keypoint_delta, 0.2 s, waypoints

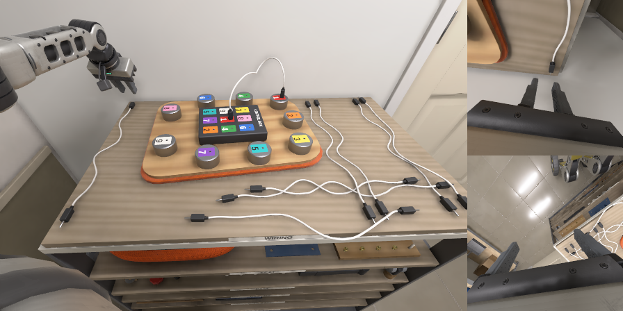R 475 131 22, 0 100 0, -90 0 44, 110. L -347 325 661, -2 88 48, -100 -6 7, 29. Base. Head 26 44. Camera 423, 0 69 73, 100 0 0

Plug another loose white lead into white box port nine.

R500500500 L486517503499502493499497504 B500500500
